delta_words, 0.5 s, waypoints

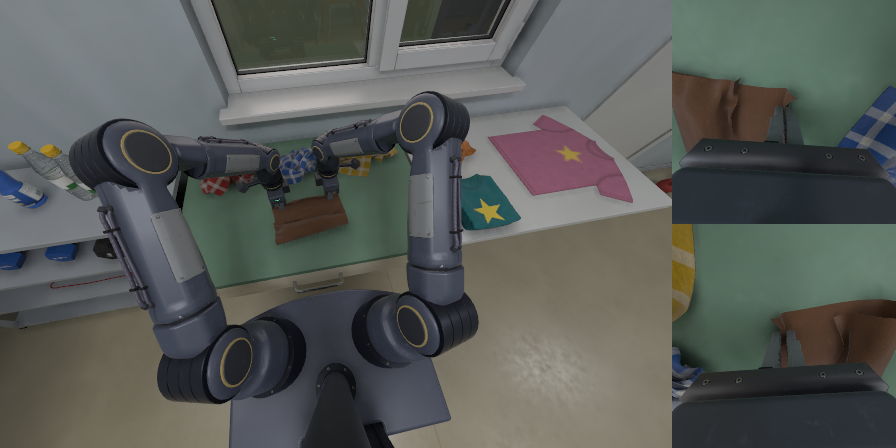R -24 659 498, 0 100 0, 23 0 -97, 8. L -194 659 451, 0 100 0, -31 0 95, 2. Base. Head -10 60. Camera 1432, 0 87 49, 100 0 0

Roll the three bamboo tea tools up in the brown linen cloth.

R down 2 near 4 tipaway 0 close 6 L down 2 near 2 tipaway 0 open 1 B500500500
